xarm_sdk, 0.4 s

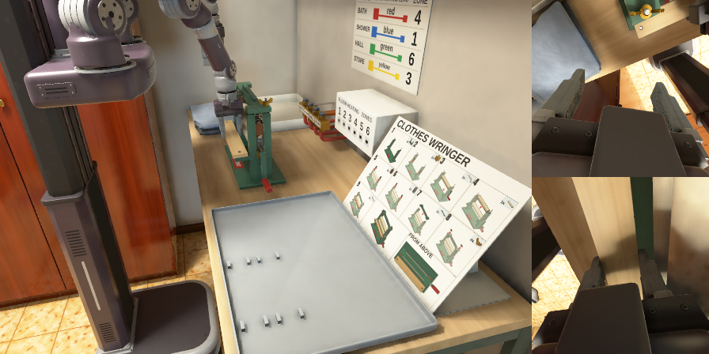R 367 127 125, 2 0 -100, 100 1 2, 48. L 348 323 348, 1 0 -100, -56 -83 0, 94. Base. Camera 228 -1084 592, 18 86 -47, 97 -23 -3
right.set_servo_cartesian([366.5, 126.6, 125.2, 178.7, 0.3, 90.6])
right.set_gripper_position(430)
left.set_servo_cartesian([347.8, 322.8, 348.5, -179.8, -0.3, -34.4])
left.set_gripper_position(848)
base.move(0.0, 0.0, 0.0)

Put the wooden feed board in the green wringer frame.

right.set_servo_cartesian([366.9, 126.7, 123.0, 178.7, 0.3, 90.6])
right.set_gripper_position(565)
left.set_servo_cartesian([348.0, 322.9, 348.4, -179.9, -0.3, -34.4])
